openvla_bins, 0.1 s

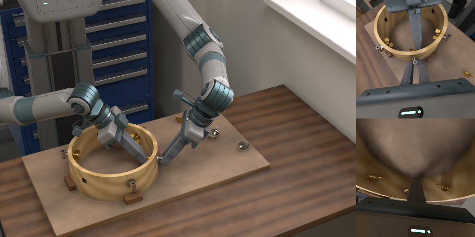R -98 118 1728, 62 66 42, 6 -57 82, 0. L -35 114 1698, -53 67 52, 7 -58 81, 15. Camera 1152, 1 -82 -58

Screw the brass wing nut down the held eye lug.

128 121 122 128 128 128 0 128 128 128 128 128 128 0
